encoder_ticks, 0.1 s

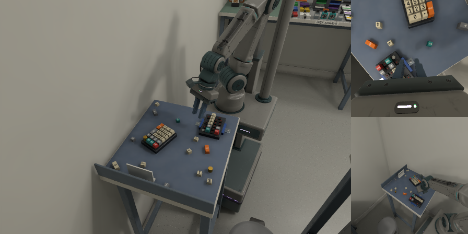R joints 43 -17 34 137 8 41 7, 381 -37 918, 28 -12 -95, -37 -93 1, 27. Torso joints 362. Base. Camera 1063 278 1563, -63 -40 -66, -50 87 -4
2541,1851,2435,3606,2143,2510,2132,27,362,0,0,2048

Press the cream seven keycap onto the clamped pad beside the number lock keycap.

2684,1872,2462,3590,2080,2514,2297,27,363,0,0,2048
